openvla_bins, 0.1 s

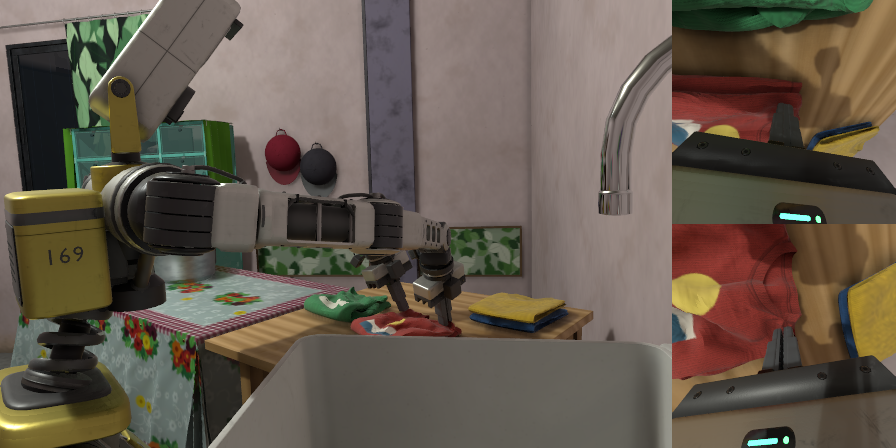R 237 205 1188, 21 86 46, 75 -44 49, 2. L 160 195 1306, 40 91 12, 77 -40 50, 0. Base. Camera 400, -5 -99 -12

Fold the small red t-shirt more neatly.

127 125 127 128 128 128 0 127 125 127 128 128 128 0 128 128 128
